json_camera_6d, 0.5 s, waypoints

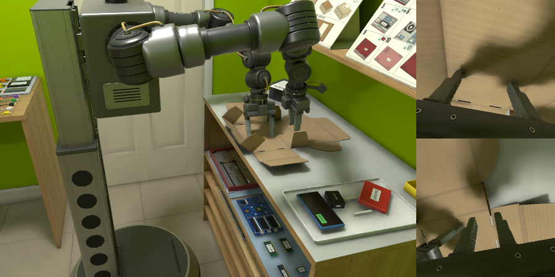R 301 -48 1185, 10 82 57, 23 54 -81, 31. L 198 -15 1286, 7 98 17, 97 -11 21, 79. Base. Camera 633, 1 -87 -49
{"right": {"position": [0.301, -0.048, 1.185], "rotation": [0.967, -0.212, 0.140, 0.234, 0.537, -0.811], "gripper": 0.031}, "left": {"position": [0.198, -0.015, 1.286], "rotation": [-0.229, -0.151, 0.962, 0.971, -0.107, 0.214], "gripper": 0.079}, "base": [0.000, 0.000, 0.000]}

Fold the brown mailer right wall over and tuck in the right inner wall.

{"right": {"position": [0.349, -0.005, 1.217], "rotation": [0.968, -0.186, 0.166, 0.237, 0.482, -0.844], "gripper": 0.000}, "left": {"position": [0.196, -0.004, 1.292], "rotation": [-0.225, -0.157, 0.962, 0.972, -0.104, 0.211], "gripper": 0.080}, "base": [0.000, 0.000, 0.000]}
